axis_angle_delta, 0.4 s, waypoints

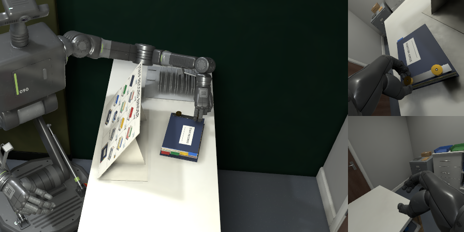R 589 -206 201, 46 71 -53, 89 -35 29, 35, tips 15 22 124, 24 72 125, 7 72 125, -10 40 66, -21 39 60. L 453 555 56, 0 0 -100, -77 63 0, 20, tips 14 -28 124, 24 -64 125, 6 -63 125, -10 -43 56, -22 -42 51. Base. Camera 1427 -524 1383, -53 51 -68, 63 77 9

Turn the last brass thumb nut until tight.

right position: 0.0 0.0 0.0; rotation: 0.59 -0.23 -0.77 0.1; gripper: 3.5; thumb: 0.0 0.0 0.0; index: 0.0 0.0 0.0; middle: 0.0 0.0 0.0; ring: 0.0 0.0 -0.1; little: 0.0 0.0 0.0
left position: -0.1 0.0 0.0; rotation: 0.00 0.00 1.00 38.8; gripper: 2.2; thumb: 0.1 0.0 -0.1; index: 0.0 -0.2 0.0; middle: 0.0 -0.2 0.0; ring: 0.0 0.0 0.0; little: 0.1 0.0 0.1
base: 0.0 0.0 0.0
